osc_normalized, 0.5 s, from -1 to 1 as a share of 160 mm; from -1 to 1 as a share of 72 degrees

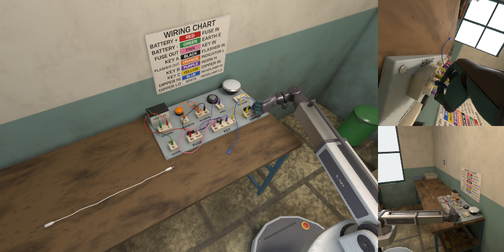R 794 -5 64, 77 51 -39, -57 82 -4, 0, tips 17 38 104, 19 57 103, 7 32 70, -8 28 64, -17 31 57. Base. Camera 187 615 841, 61 -23 -76, -38 -92 -3

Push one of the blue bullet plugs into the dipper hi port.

[0.007, 0.000, -0.013, 0.000, 0.000, 0.000, 1.00, 0.009, 0.025, -0.015, 0.004, -0.018, -0.006, 0.000, 0.000, 0.000, 0.000, 0.000, 0.000, 0.000, 0.000, 0.000, 0.000, 0.000, 0.000]
